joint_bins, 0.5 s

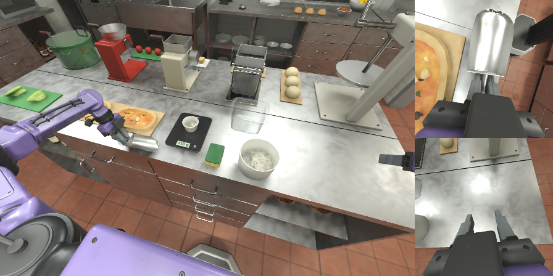R joints 163 14 -29 115 65 -25 -83, 524 -439 188, 61 5 -79, 9 -100 0, 50. L joints 81 80 84 77 -40 -95 -64, 458 503 20, -5 -34 -94, -99 -7 7, 17. Torso joints 804. Camera 122 21 614, 60 18 -78, 28 -96 0

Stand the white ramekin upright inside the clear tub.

128 128 128 128 128 128 128 134 128 128 128 129 127 128 129 97 128
